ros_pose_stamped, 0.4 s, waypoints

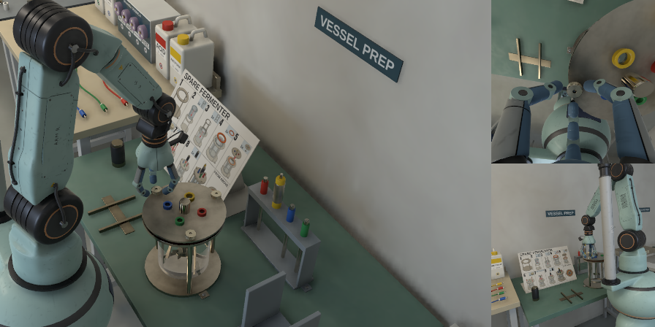R 283 85 1021, -1 1 -100, -31 -95 -1, 39, tips 0 -27 146, 24 14 147, -23 14 147. Base. Camera -193 -899 2036, 46 61 -65, 83 -55 8
pose: {position: {x: 0.2827, y: 0.0851, z: 1.0210}, orientation: {x: -0.987, y: 0.159, z: 0.005, w: 0.004}}
gripper: {position: 0.0386}
thumb: {thumb_x: 0.0000, thumb_y: -0.0272, thumb_z: 0.1461}
index: {index_x: 0.0239, index_y: 0.0136, index_z: 0.1467}
middle: {middle_x: -0.0233, middle_y: 0.0141, middle_z: 0.1466}
base: {forward: 0.0000, left: 0.0000, turn_left: 0.000}

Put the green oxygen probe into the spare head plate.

pose: {position: {x: 0.3108, y: 0.0575, z: 1.0774}, orientation: {x: -0.980, y: 0.185, z: -0.067, w: 0.026}}
gripper: {position: 0.0385}
thumb: {thumb_x: 0.0000, thumb_y: -0.0271, thumb_z: 0.1461}
index: {index_x: 0.0242, index_y: 0.0130, index_z: 0.1467}
middle: {middle_x: -0.0236, middle_y: 0.0145, middle_z: 0.1465}
base: {forward: 0.0000, left: -0.0001, turn_left: 0.000}
